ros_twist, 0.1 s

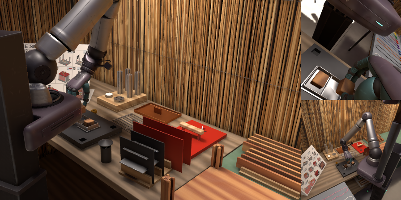R 319 48 113, 0 0 -100, -95 32 0, 27, tips 15 24 124, 24 66 126, 6 67 125, -10 42 56, -22 42 51. Base. Camera -674 -709 654, 84 38 -39, 41 -91 2

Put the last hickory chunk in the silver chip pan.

twist: {linear: {x: -0.005, y: -0.004, z: -0.005}, angular: {x: 0.00, y: 0.00, z: 0.00}}
gripper: {position: 0.013}
thumb: {thumb_x: 0.000, thumb_y: 0.000, thumb_z: 0.000}
index: {index_x: 0.000, index_y: 0.000, index_z: 0.000}
middle: {middle_x: 0.000, middle_y: 0.000, middle_z: 0.000}
ring: {ring_x: 0.000, ring_y: 0.000, ring_z: 0.000}
little: {little_x: 0.000, little_y: 0.000, little_z: 0.000}
cmd_vel: {linear: {x: 0.000, y: 0.000}, angular: {z: 0.00}}
